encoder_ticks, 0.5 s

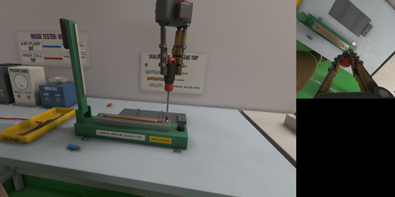R joints 44 9 29 85 1 56 110, 447 -398 250, 1 0 -100, 43 -90 0, 31. Torso joints 268. Base. Camera -34 -313 296, 96 -4 -29, -4 -100 3
2549,2147,2381,3020,2056,2689,3300,31,268,0,0,2048

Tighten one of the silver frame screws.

2548,2142,2376,3020,2052,2697,3510,0,268,0,0,2048
